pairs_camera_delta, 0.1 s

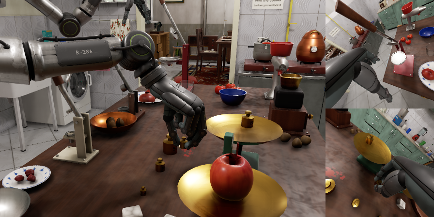R 52 79 701, 0 95 32, 97 7 -23, 10, tips 18 39 148, 29 66 150, 8 68 149, -12 50 67, -26 49 61. L -136 -456 1481, 0 95 32, -90 14 -40, 114, tips 18 13 147, 25 -124 148, 5 -124 149, -15 -125 145, -33 -123 122. Camera 403, -1 -95 -32

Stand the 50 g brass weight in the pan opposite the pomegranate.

R: position x=+40 y=-51 z=-11 rotation rx=-0.4 ry=+9.9 rz=+3.4 grip=-10 thumb thumb_x=+2 thumb_y=+13 thumb_z=-3 index index_x=-2 index_y=-8 index_z=-3 middle middle_x=+0 middle_y=-5 middle_z=-2 ring ring_x=+0 ring_y=+1 ring_z=-1 little little_x=+1 little_y=+0 little_z=+0 | L: position x=+0 y=+0 z=+0 rotation rx=+0.0 ry=+0.0 rz=-0.1
